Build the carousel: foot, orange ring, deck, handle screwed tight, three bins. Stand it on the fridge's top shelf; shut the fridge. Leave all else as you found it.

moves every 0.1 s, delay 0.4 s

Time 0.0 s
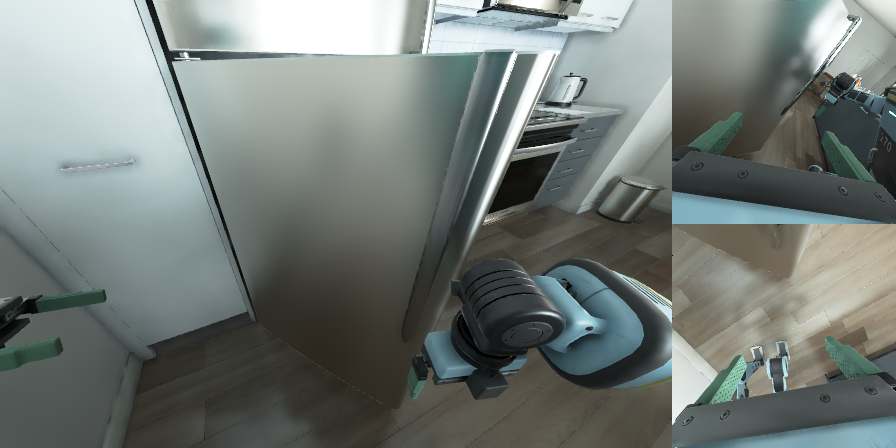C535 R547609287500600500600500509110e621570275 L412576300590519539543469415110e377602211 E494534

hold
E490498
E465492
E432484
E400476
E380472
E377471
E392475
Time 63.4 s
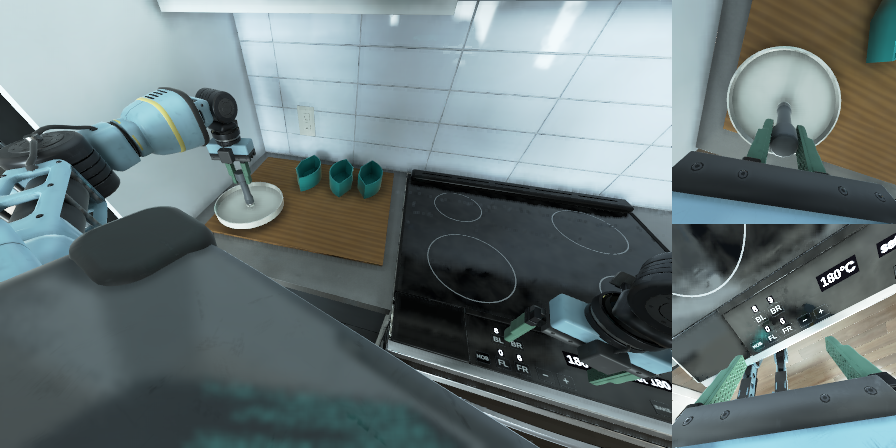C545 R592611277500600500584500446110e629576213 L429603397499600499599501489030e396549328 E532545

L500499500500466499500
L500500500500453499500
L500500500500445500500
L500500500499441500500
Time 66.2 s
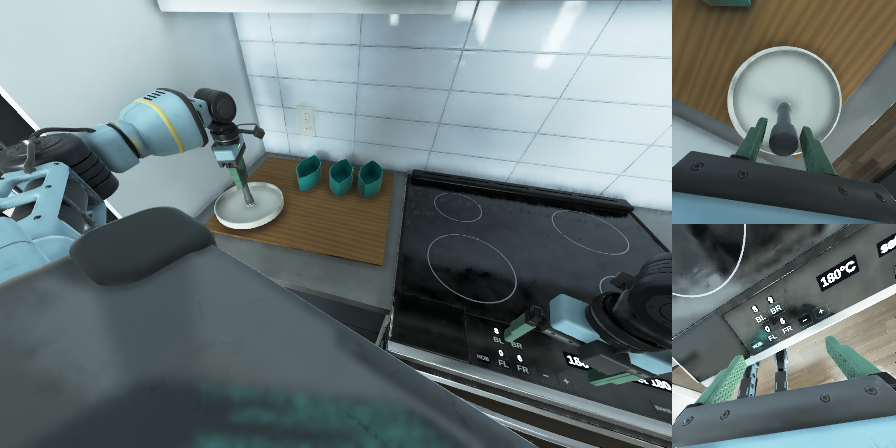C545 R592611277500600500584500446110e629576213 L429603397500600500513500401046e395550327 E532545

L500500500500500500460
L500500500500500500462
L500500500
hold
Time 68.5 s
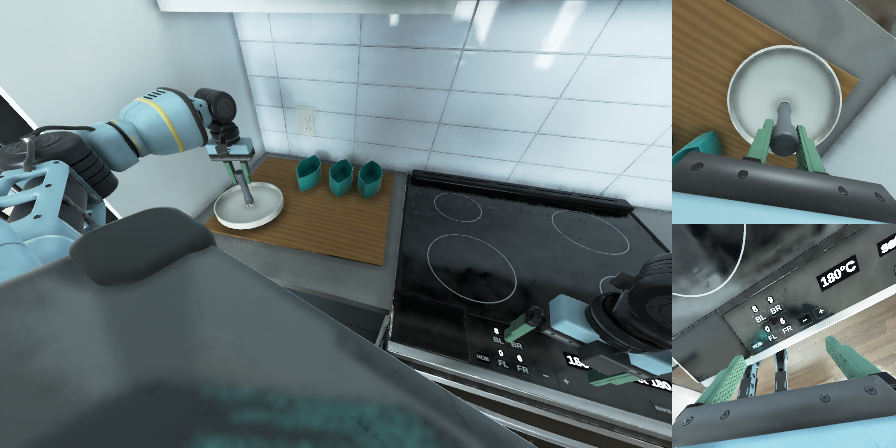C545 R592611277500600500584500446110e629576213 L429602397500600500401500511030e395549328 E532545

L500503500501557500500
L500503500501557499500
L500503500501557499500
L500503500501557500500
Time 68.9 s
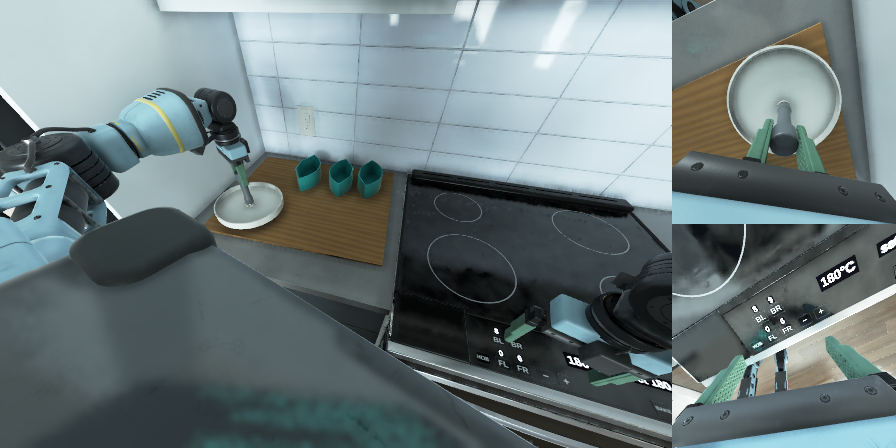C545 R592611277500600500584500446110e629576213 L429603397500600499443500582030e395550328 E532545

L500503500501557500500
L500503500501557499500e498498498
L500503500501558499500
L500503500501558499500
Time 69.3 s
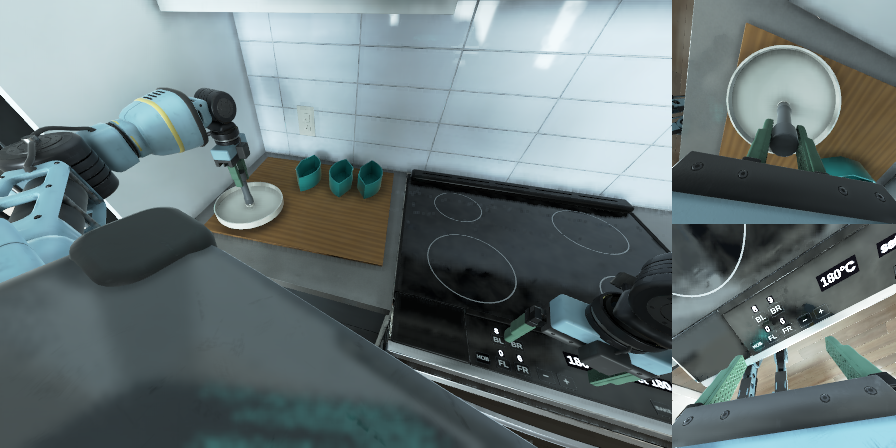C545 R592611277500600500584500446110e629576213 L429603397500600499522501597030e396550328 E532545

L500503500501551499500
L500503500501540499500
L500503500501526499500
hold
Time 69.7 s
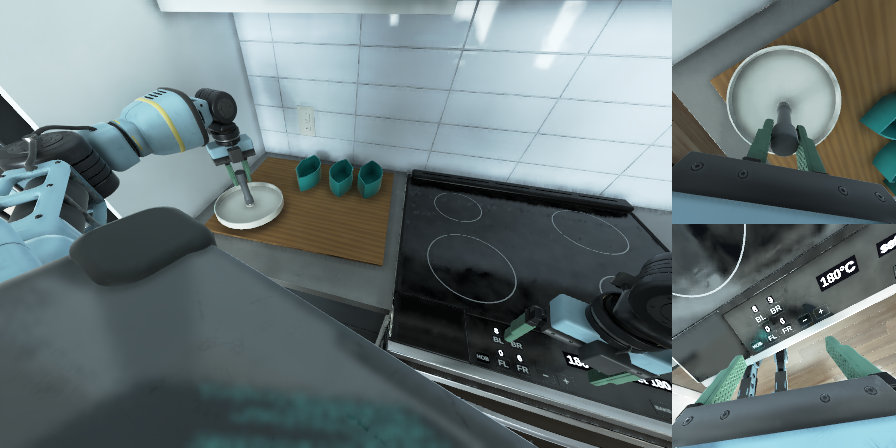C545 R592611277500600500584500446110e629576213 L429603397499600499587501549030e396549328 E532545

hold
hold
L500502500501501499516
L500501500501498499500
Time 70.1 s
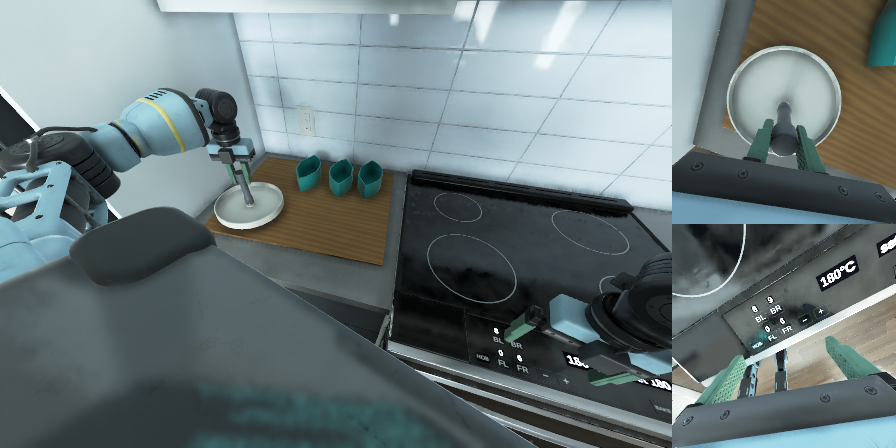C545 R592611277500600500584500446110e629576213 L429603397499600499600501491030e396550328 E532545

L500500500500483499500
L500499500500466499500
L500500500500452499500e499497499
L500500500500444499500
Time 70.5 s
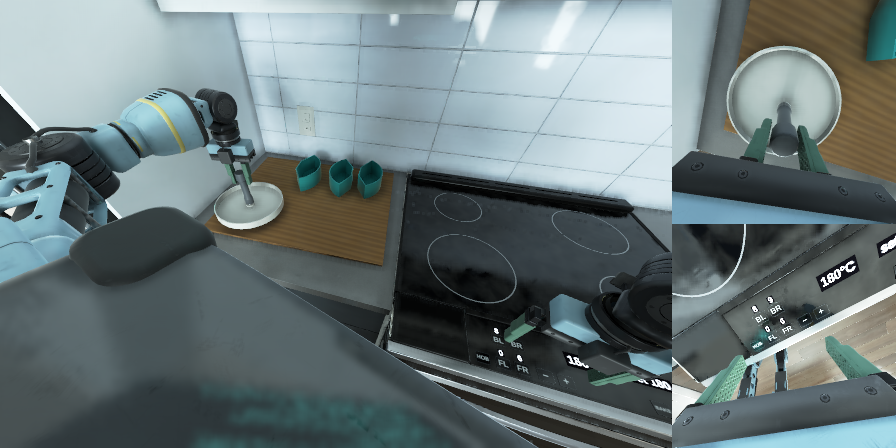C545 R592611277500600500584500446110e629576213 L429603397499600499599501489041e396550328 E532545

L500499501500441500500
L500501500499440500500
L500500500499441500500
L500500500499440500500
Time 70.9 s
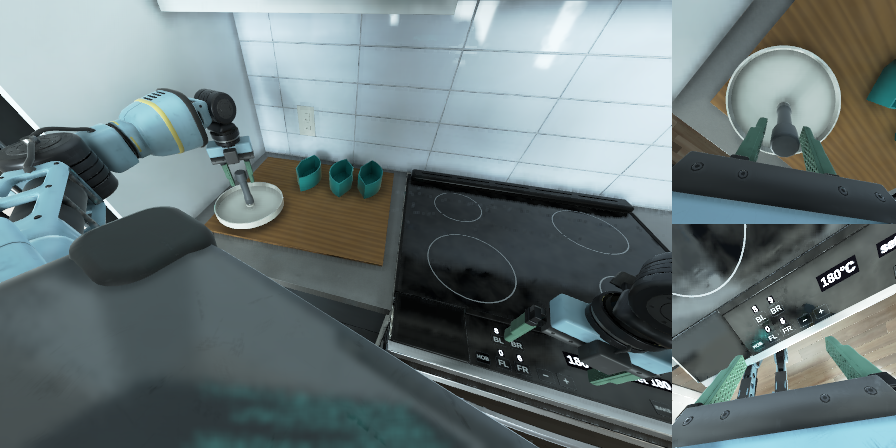C545 R592611277500600500584500446110e629576213 L429603397501600500591500542046e395550328 E532545

L500500500500441500500e499498499
L500500500500441499500
L500500500500440499500
L500501500499440500500
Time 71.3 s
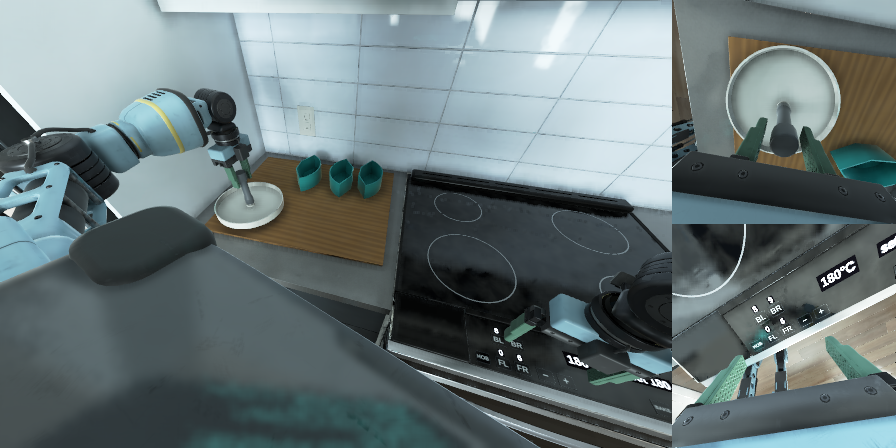C545 R592611278500600500584500446110e629576213 L429603397500600500525500597046e395550328 E532545

L500500500499441500500
L500500500499441499500e500498500
L500500500500441499500
L500500500500440500500
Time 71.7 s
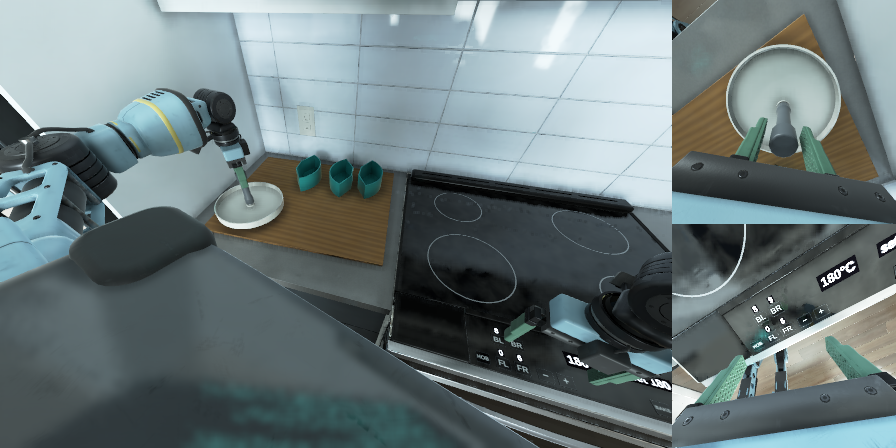C545 R592611277500600500584500446110e629576213 L429603397500600501441500581046e395550327 E532545

L500501500499440500500
L500500500499440499500
L500500500500441500500e500498500
L500500500500440500500
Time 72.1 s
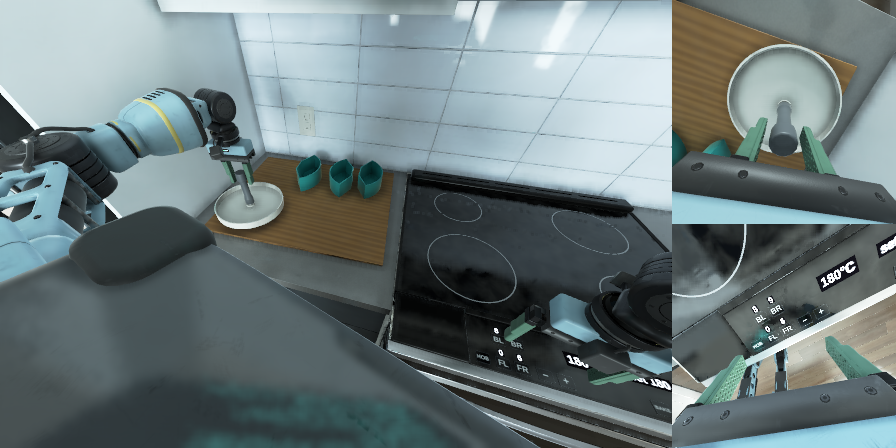C545 R592611278500600500584500446110e629576213 L429603397500600501400500506046e395550327 E532545

L500500500500441499500
L500501500499441499500
L500500500499447500500
L500500500500457500500
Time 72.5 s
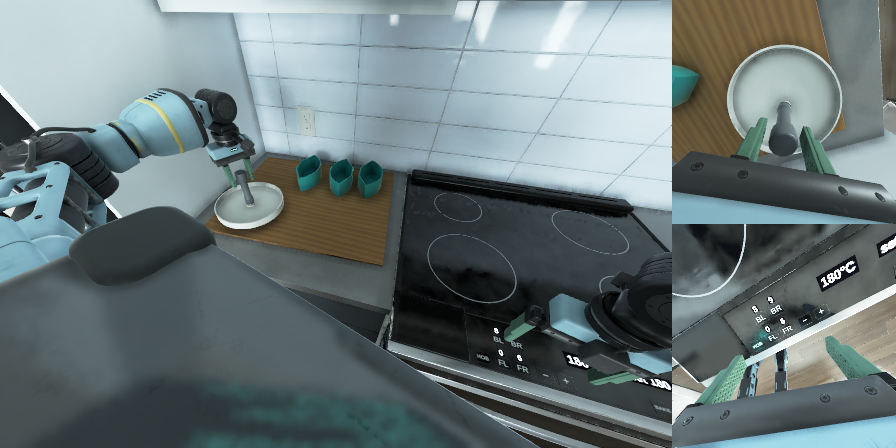C545 R592611278500600500584500446110e629576213 L429603397499600500432500427046e395550328 E532545

L500500500500475500500
L500500500500491500500
L500500500
hold
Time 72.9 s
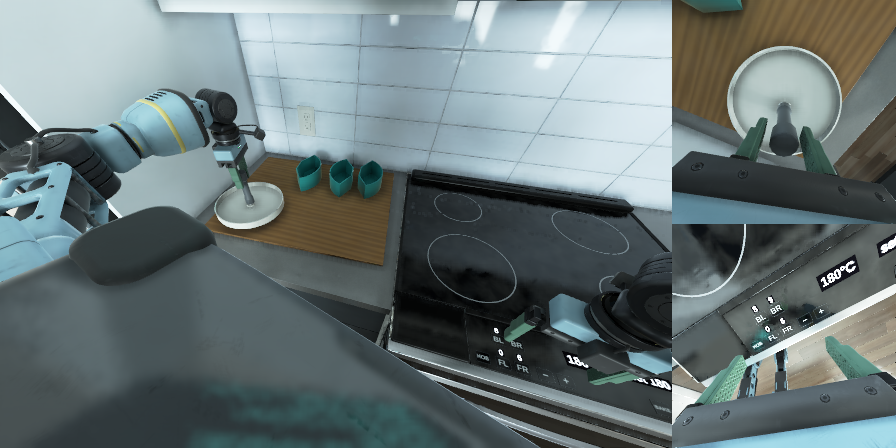C545 R592612278500600500584500446110e629576213 L430603397500600500506500400046e396550328 E532545

L500500500500501500460
L500500500500501500460
L500500500500500500460
L500500500500500500469
hold
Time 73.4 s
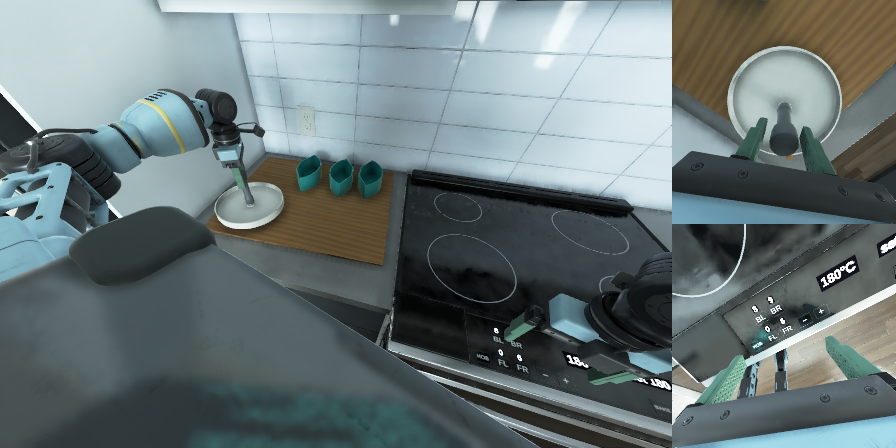C545 R592612278500600500584500446110e629576213 L429603397500600500521500402046e396551328 E532545

hold
hold
hold
L500501500500502500500
L500502500500511500500e499497499
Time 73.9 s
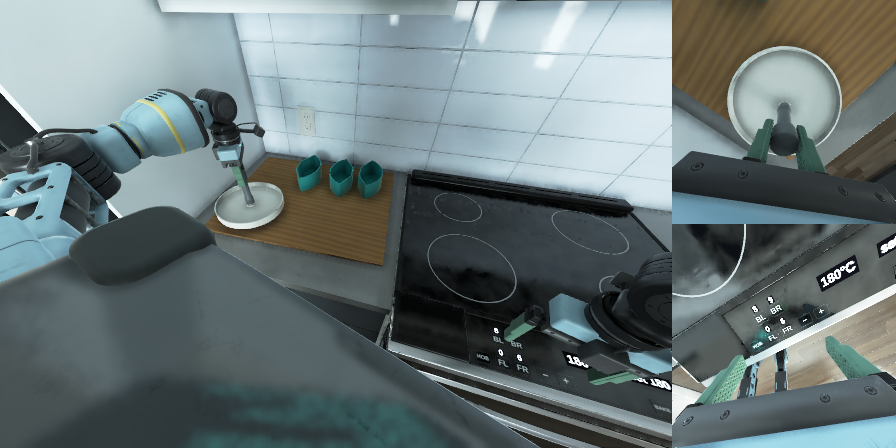C545 R592612278500600500584500446110e629576213 L429603397500600500520500402030e396551328 E532545

L500503500500524500500
L500503500500539500500
L500503500500551500500
L500503500501556500500
L500503500501557500500
L500503500501557501500
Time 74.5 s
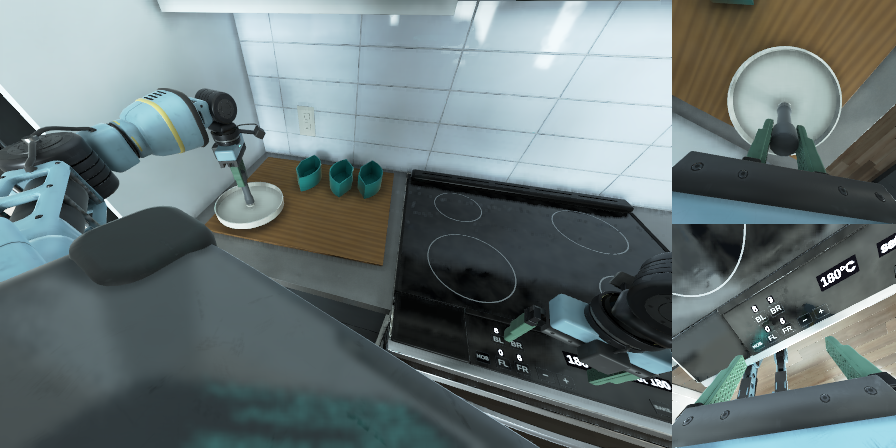C545 R592612278500600500584500446110e629576213 L429603397500600500503500400030e396550328 E532545

L500503500501558500500e498498498
L500503500501558500500
L500503500501558500500
L500503500501557500500
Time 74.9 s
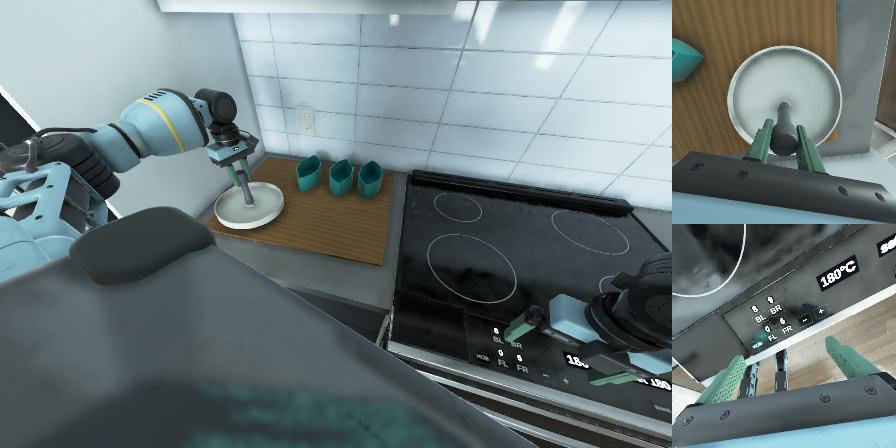C545 R592612277500600500584500446110e629576213 L429603397500600500432500427030e396550328 E532545

L500503500501557500500
L500503500501557500500
L500503500501558500500e498498498
L500503500501558500500
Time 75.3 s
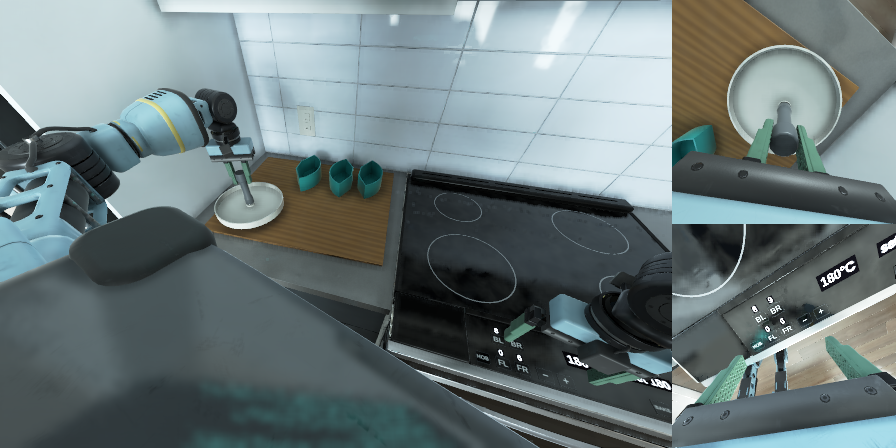C545 R592612277500600500584500446110e629576213 L429603397500600499400500502030e396550328 E532545

L500503500501557500500
L500503500501557500500
L500503500501558500500
L500503500501558499500
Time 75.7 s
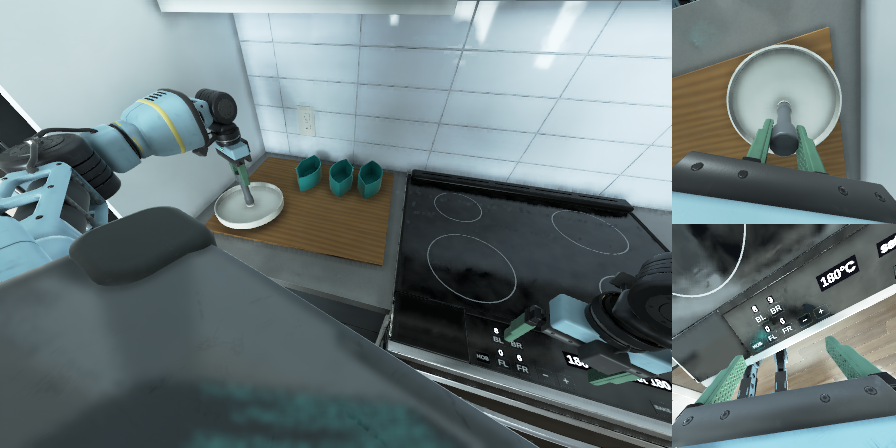C545 R592611277500600500584500446110e629576213 L429603397500600499435500576030e396550328 E532545

L500503500501557499500e497498497
L500503500501557499500
L500503500501557499500
L500503500501557499500
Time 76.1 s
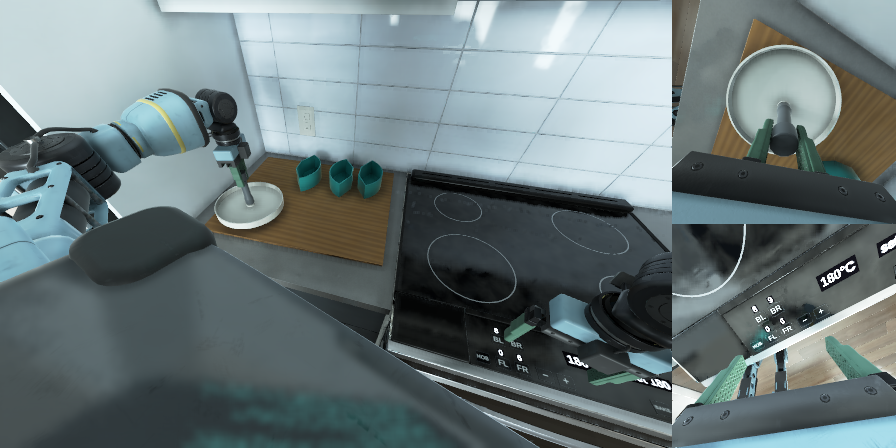C545 R592612278500600500584500446110e629576213 L429603397500600499513501599030e396550328 E532545

L500504500501556499500
L500503500501546499500
L500503500501534499500
L500503500501518499500
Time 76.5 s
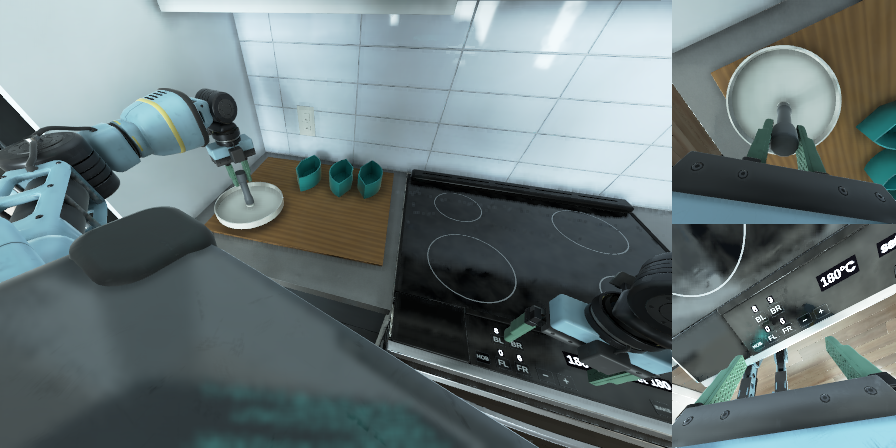C545 R592611277500600500584500446110e629576213 L429603397500600499582501557030e396550328 E532545

hold
hold
L500502500500501499516
L500501500500498499500
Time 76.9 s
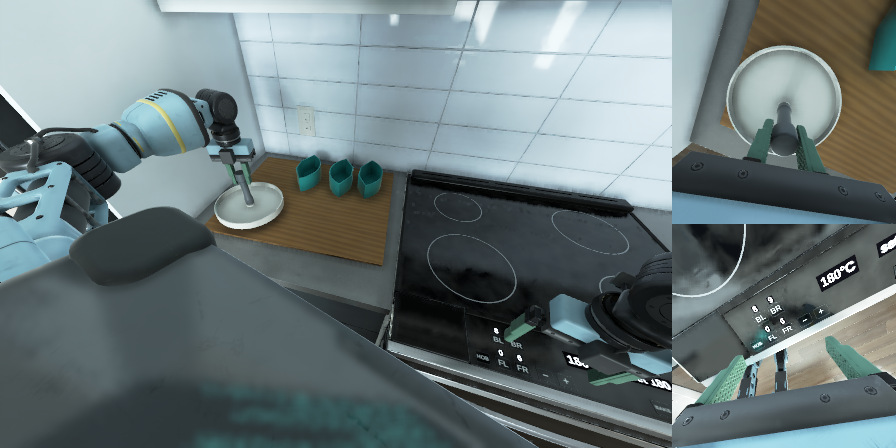C545 R592611277500600500584500446110e629576213 L429603397499600499600501494030e396550328 E532545

L500500500501484499500e498496499
L500499500501468499500
L500499500500454499500
L500501500499446499500
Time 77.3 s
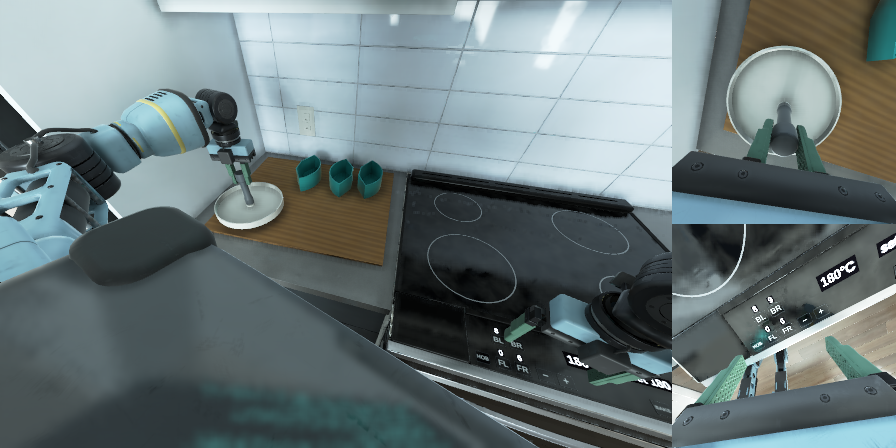C545 R592611277500600500584500446110e629576213 L429603397499600499599501488033e396550328 E532545

L500501500499443500500
L500500500500443500500
L501500500500442500500
L500500500499442500500e501497501
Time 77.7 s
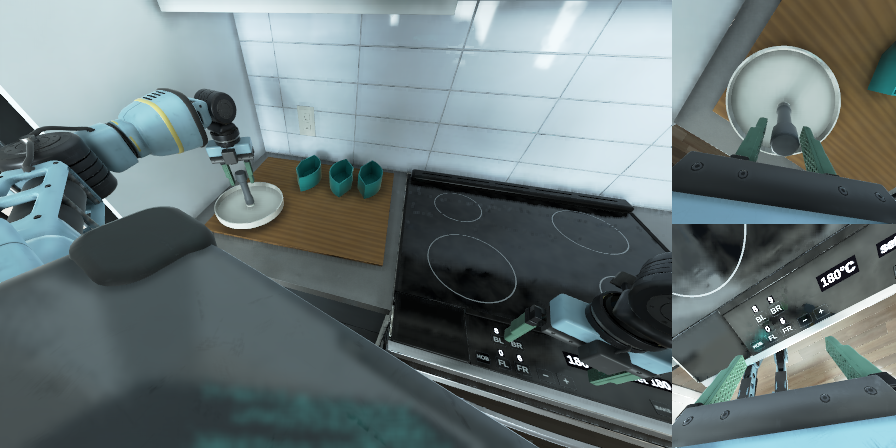C545 R592611277500600500584500446110e629576213 L429603397500600500595500530046e395550328 E532545

L500500500499442499500
L500500501500442499500
L500501500500442500500
L500500500499443500500
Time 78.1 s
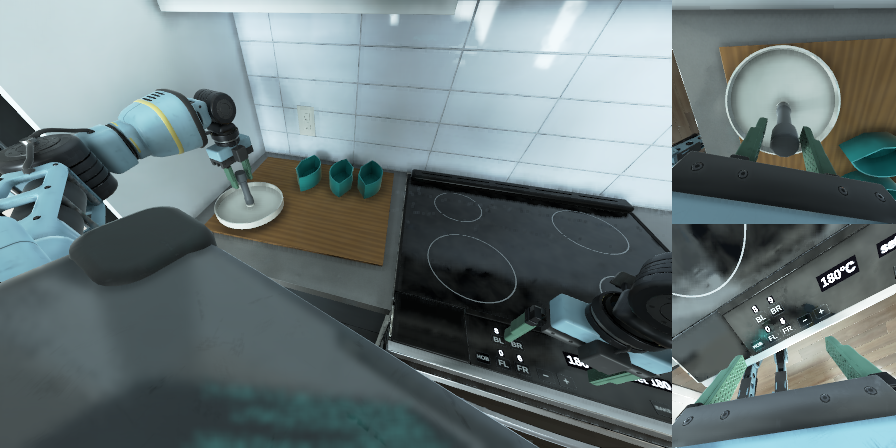C545 R592611277500600500584500446110e629576213 L429603397500600500540500592046e395550327 E532545

L500500500499443499500
L500500500499442499500
L500501500499442500500e500497499
L500500500500442500500
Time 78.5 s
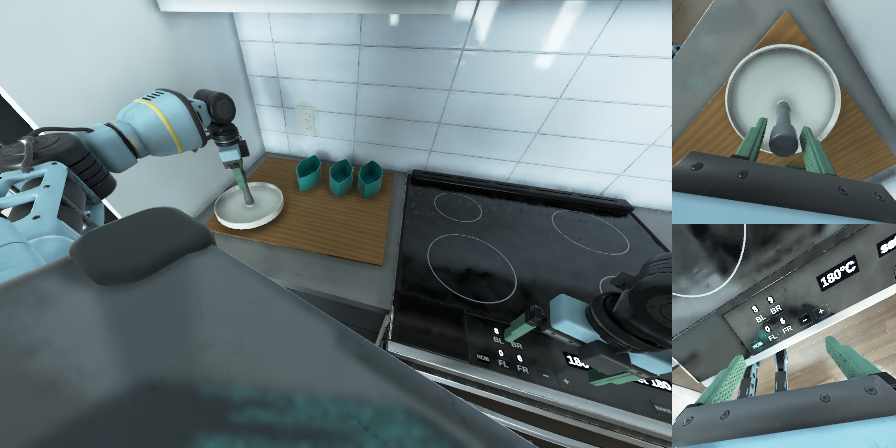C545 R592611277500600500584500446110e629576213 L429603397500600501457499590046e395550327 E532545

L500499500500442500500
L499501499499442500500
L500501500499442499500
L500500501500443499500
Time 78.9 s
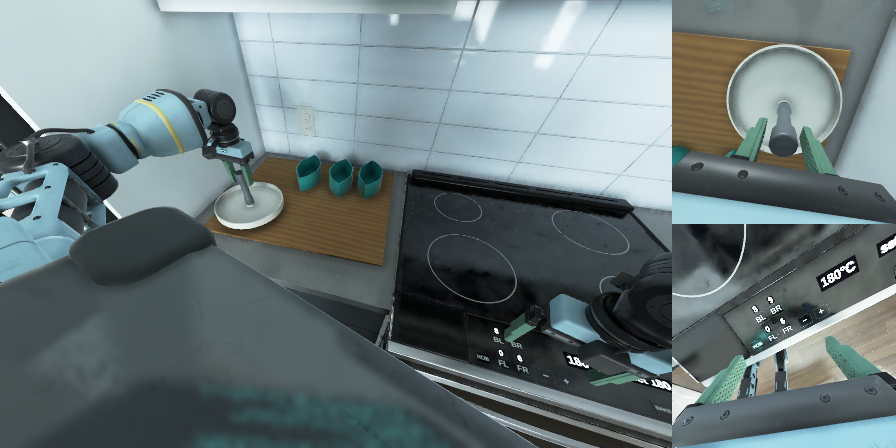C545 R592611277500600500584500446110e629576213 L429603397500600500404500528046e395550327 E532545

L500500500500443500500
L500500500500443500500e500497500
L500500500500442500500
L500499500500443499500
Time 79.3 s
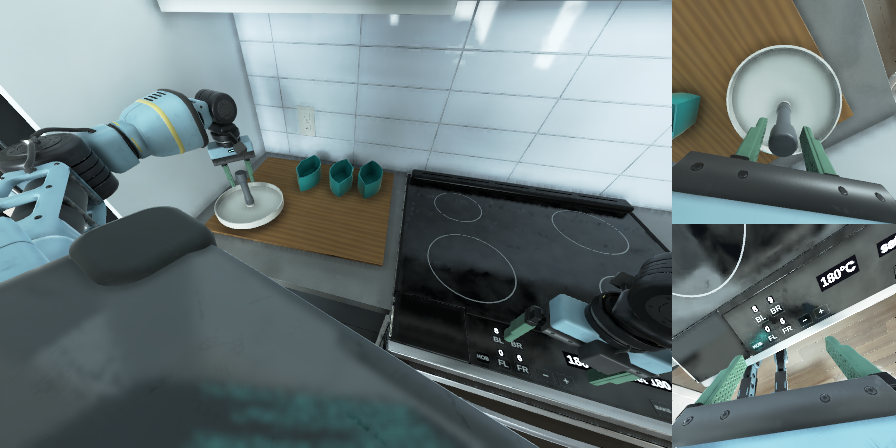C545 R592611277500600500584500446110e629576213 L429603397500600500416500445046e395550328 E532545

L500501499499450499500
L500500500499459499500
L500500500500476500500
hold
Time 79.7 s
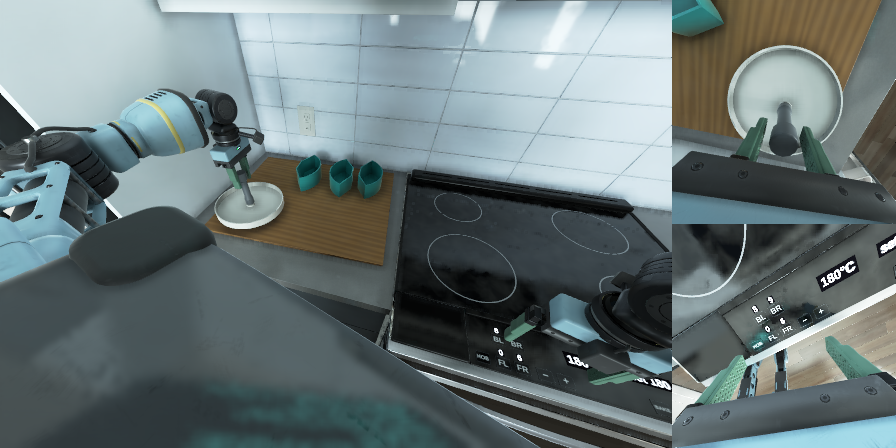C545 R592611278500600500584500446110e629576213 L429603397499600500486500401046e395550328 E532545

L500500500500499500500
hold
L500500500500500500460
L500500500500500500460
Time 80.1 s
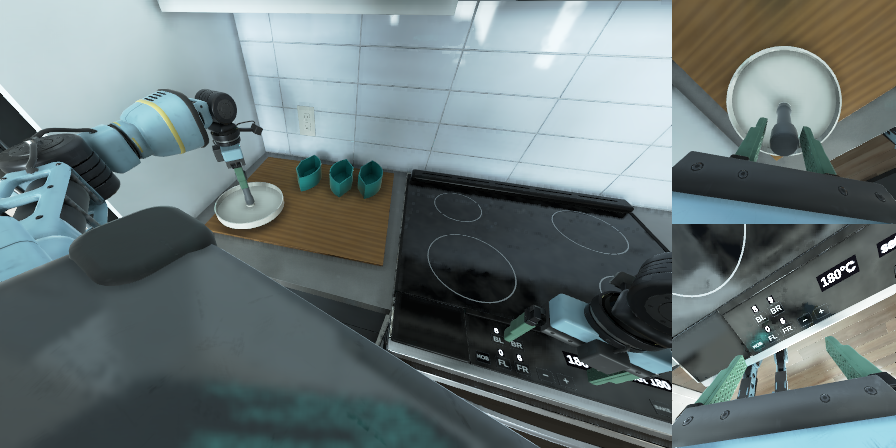C545 R592612278500600500584500446110e629576213 L429603397500600500544500410046e396550328 E532545

L500500501500500500460
hold
hold
hold
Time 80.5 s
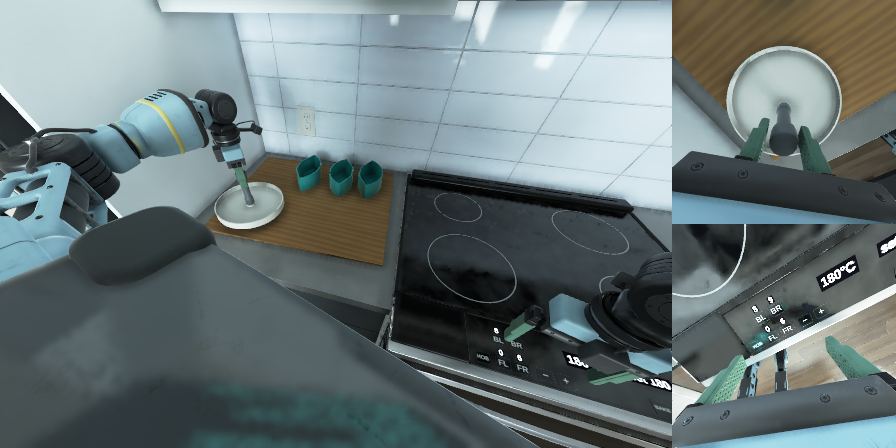C545 R592612278500600500584500446110e629576213 L429603397500600500545500411033e395550328 E532545

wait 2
L501500500500502500500
L501502500500512500500
L500504500500524500500
L500505500500539500500
L500505500501551500500e499498500
L501505500501557501500
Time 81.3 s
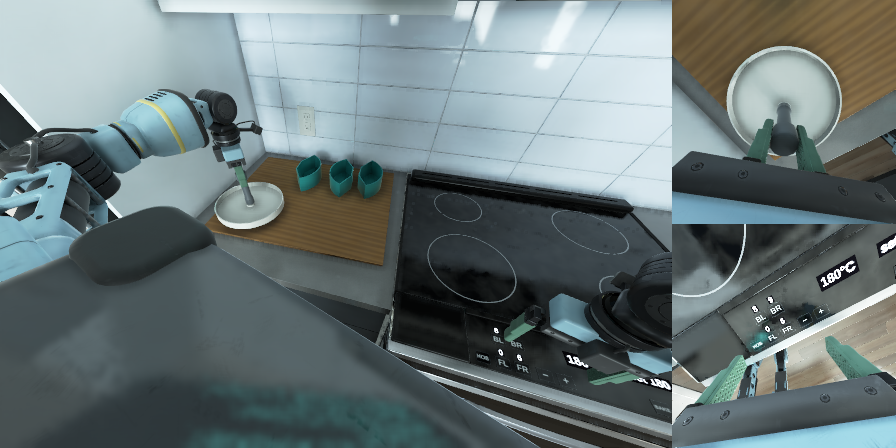C545 R592612278500600500584500446110e629576213 L429603397500600500544500410030e396550328 E532545

L501505500501557501500
L501505500501557500500
L501505500501557500500
L500505500501558500500
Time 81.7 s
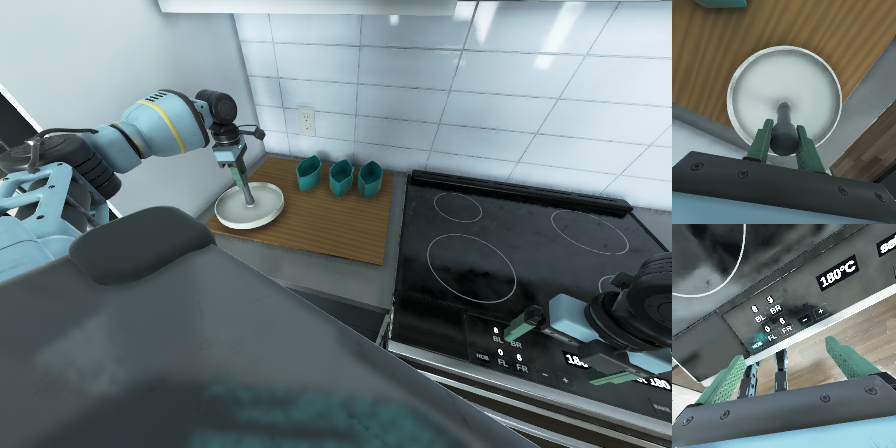C545 R592612278500600500584500446110e629576213 L429603397500600499493499400030e396550328 E532545

L500505500501558500500
L500505500502558500500e496498497
L500505500502557500500e497497499
L500505500501557500500
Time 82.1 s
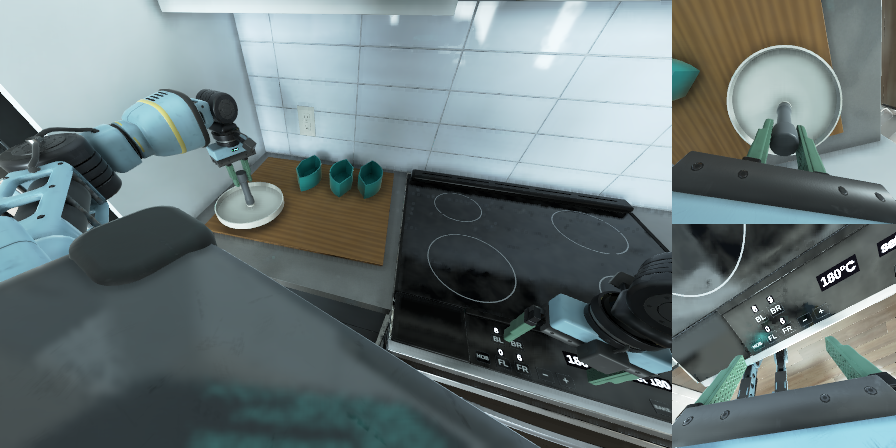C545 R592612278500600500584500446110e629576213 L429603397500600499421499438030e396550328 E532545

L500505500500557500500
L500505500501558500500
L500505500501558500500
L499505500501557500500
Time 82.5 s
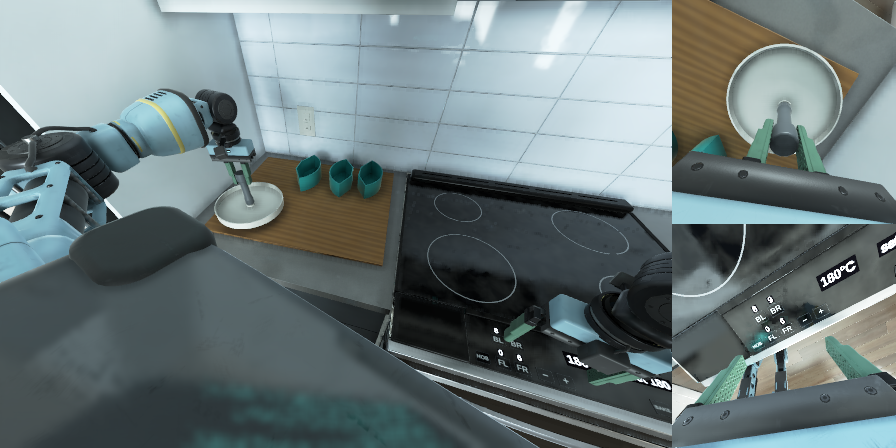C545 R592612277500600500584500446110e629576213 L429603397500600500402500518030e395549328 E532545

L499505500501557500500
L499505500501558500500e499498499
L499505500501557500500e499497499
L499505500501557500500
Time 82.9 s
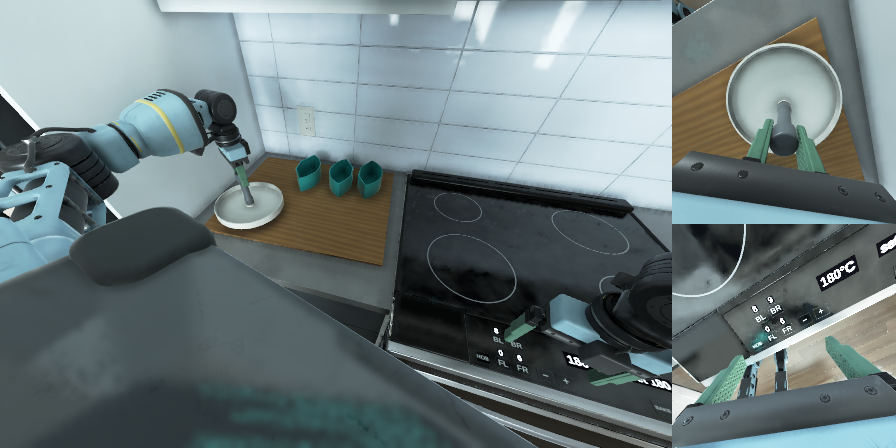C545 R592611277500600500584500446110e629576213 L429603397500600500448500585030e395550328 E532545

L499505501502558500500
L499505501502558500500
L499505501502556500500
L500505501502546500500
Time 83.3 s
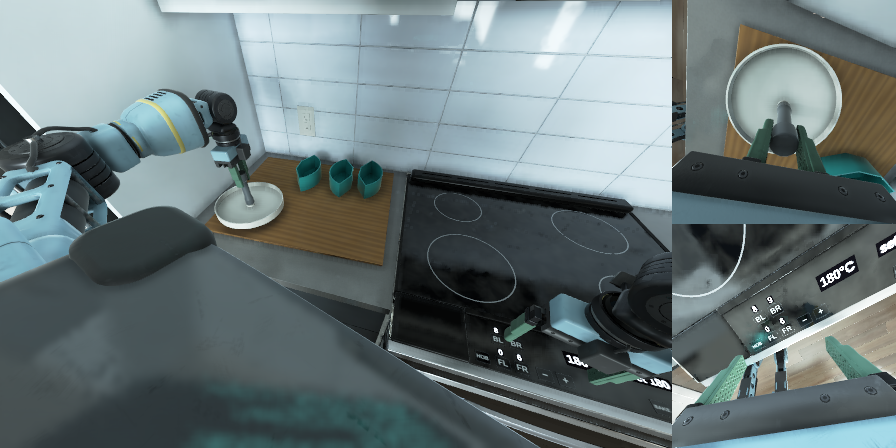C545 R592611278500600500584500446110e629576213 L430604397501600499528501596030e396550328 E532545

L500505500501535500500
L499505499500521500500
hold
hold
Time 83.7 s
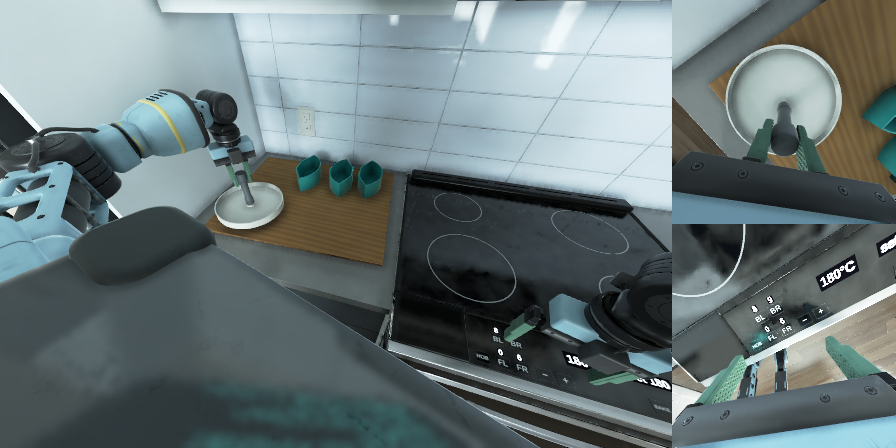C545 R592612278500600500584500446110e629576213 L429604397500600499589500545031e396550328 E532545

L499502499500503500516
L498500499
L498500499500502500500
hold
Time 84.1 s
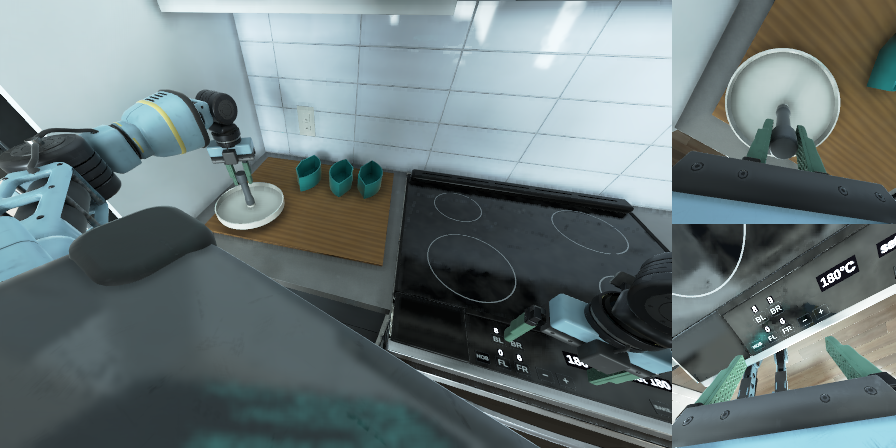C545 R592612278500600500584500446110e629576213 L430604397500600500599500516030e396550328 E532545

hold
hold
hold
L500487500500500500509
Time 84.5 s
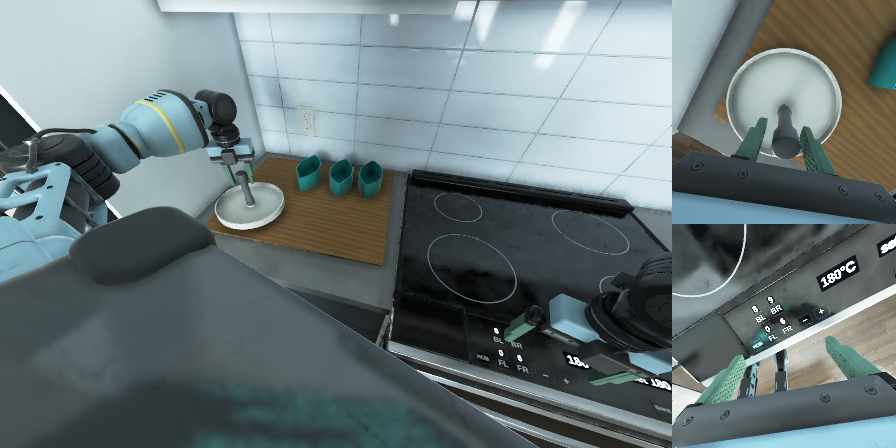C545 R592611277500600500584500446110e629576213 L429604397500600500599500514046e396550328 E532545

L501472500
L503460501501500500500e502487501
L508457504503500501500
L521463512510501502500
L536473520516502502500
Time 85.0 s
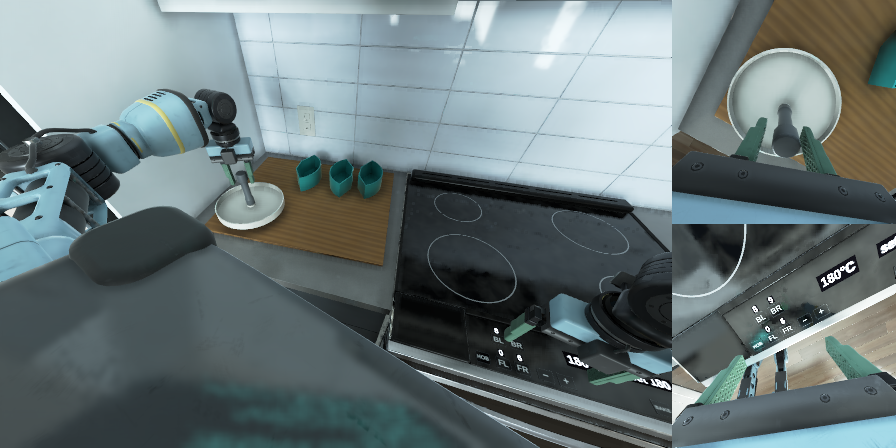C545 R592611277500600500584500446110e629576213 L429602397500600500599500514053e396550328 E532545

L544480525520503502500
L548485527522503502500
L549491527522502502500
L549496527523502502500
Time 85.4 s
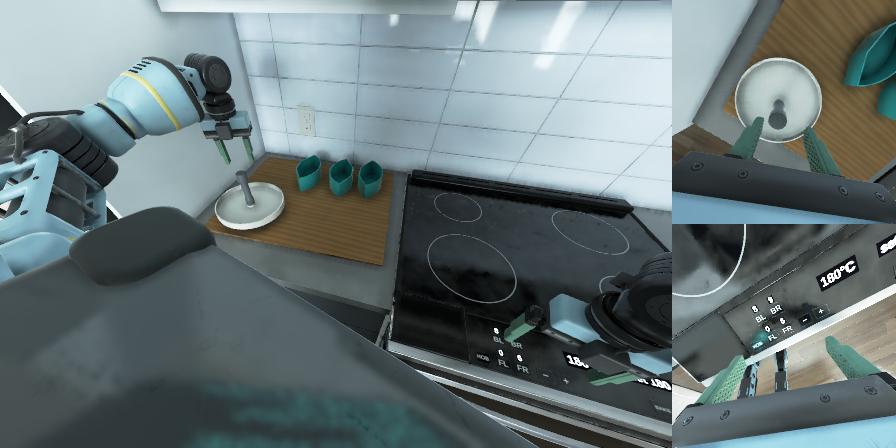C545 R592611277500600500584500446110e629576213 L434585399499600507599500513055e398545329 E532545

L549498527523503502500e521501511
L550498526523503501500e524501512
L549499526522503501500e527504512
L548505525520502501500e530508512
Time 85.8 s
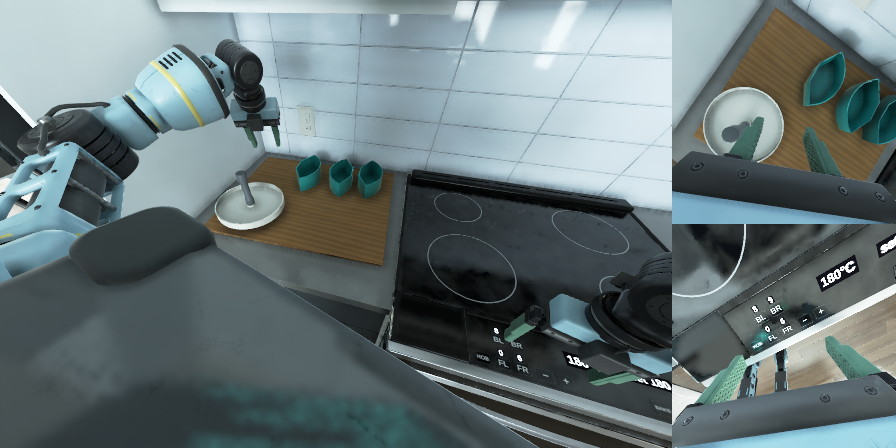C545 R592611277500600500584500446110e629576213 L454578410497593537600500509055e405544334 E532545

L547512524517502500500e534510512
L544520522514502500500e535513510
L534529517511501500500e530516507
L522538511507500500500e522519504
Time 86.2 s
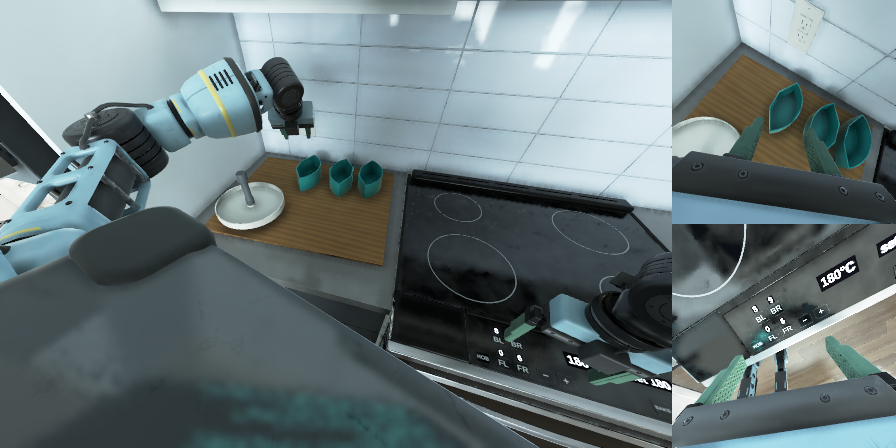C545 R592611277500600500584500446110e629576213 L475577422497575566600500505055e416545339 E532545

L510548506503500500500e513522502
L502551502e507522500
L499546500
L499535500
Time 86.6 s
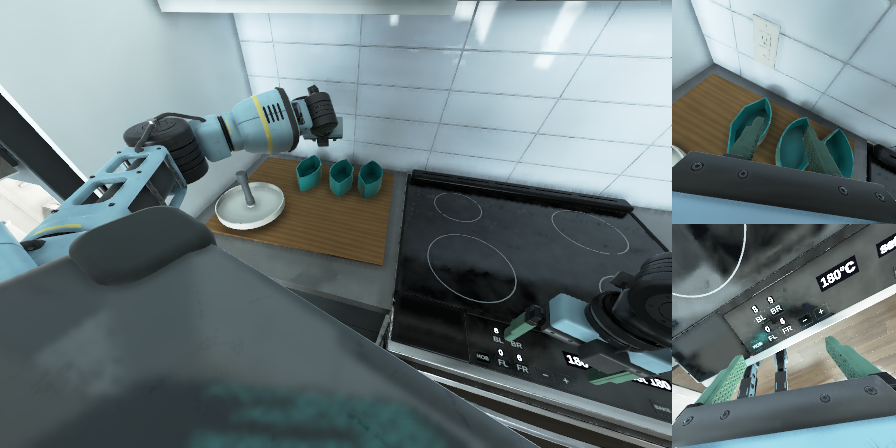C545 R592611278500600500584500446110e629576213 L494584431499559580600499502055e430551343 E532545

L500520499
L500507499
L500500500
hold
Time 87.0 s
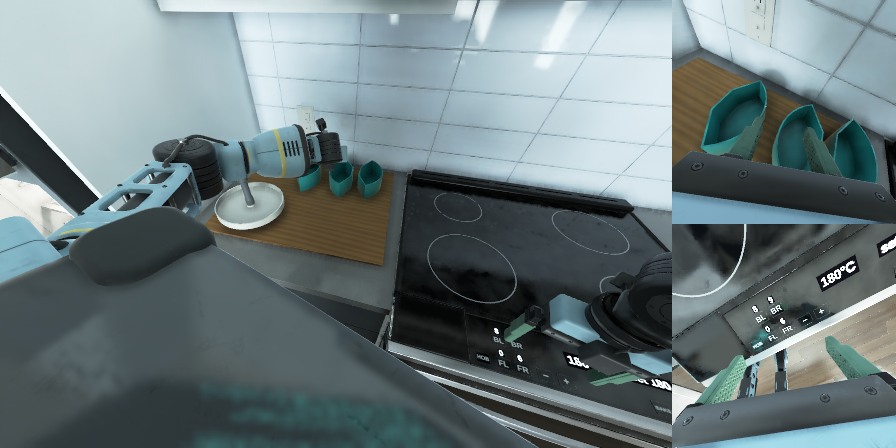C545 R592611277500600500584500446110e629576213 L496604432499557582600499502055e434559343 E532545

L500501501500500500475
L500504504500501500500
L500508508
L499512512500502500500
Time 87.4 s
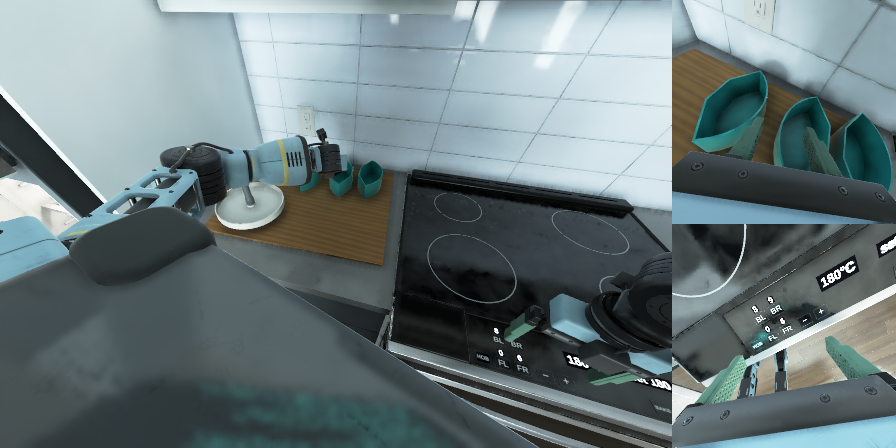C545 R592611277500600500584500446110e629576213 L496609432499557582600499502055e435562343 E532545

L500516513500503500500
L500520511500503501500
L500521508
L500518505
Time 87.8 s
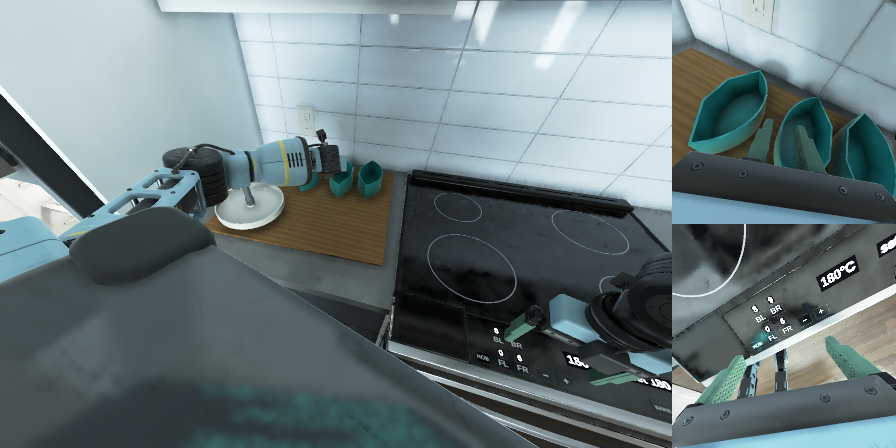C545 R592611277500600500584500446110e629576213 L496611434500557582600499501030e436562343 E532545

L500513503
L500507501
hold
hold
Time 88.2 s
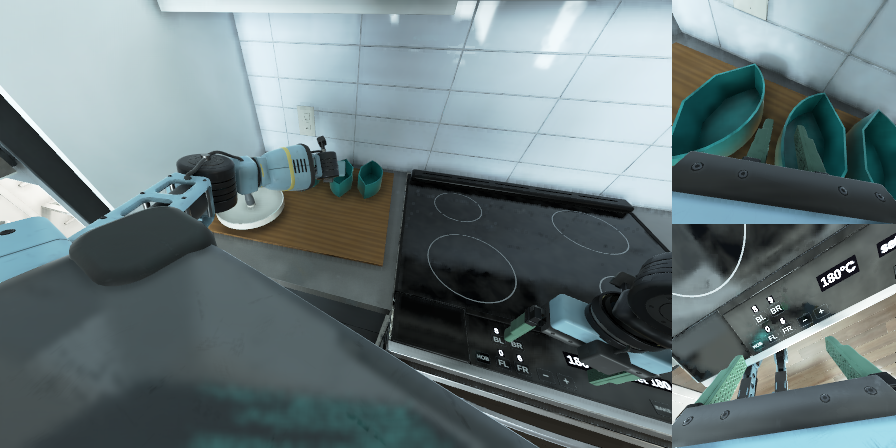C545 R592611277500600500584500446110e629576213 L496619439502557582600500497030e440566343 E532545

hold
L499500500499500500470
hold
hold
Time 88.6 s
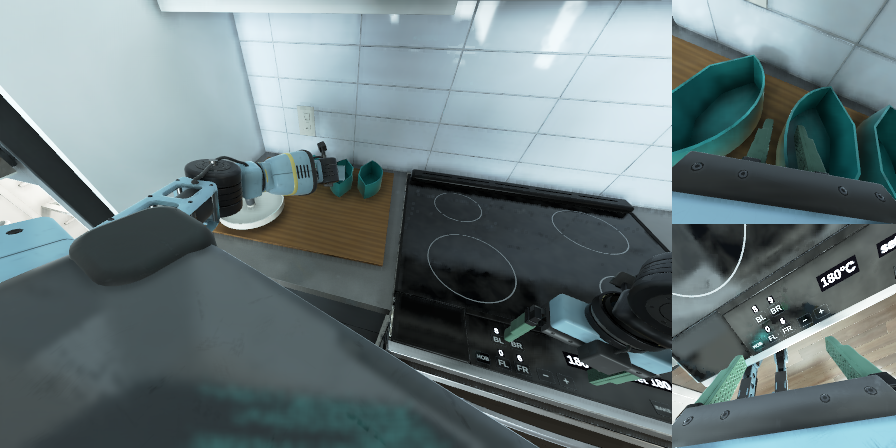C545 R592611277500600500584500446110e629576213 L496622439502557582600500497030e442568342 E532545

hold
hold
hold
hold
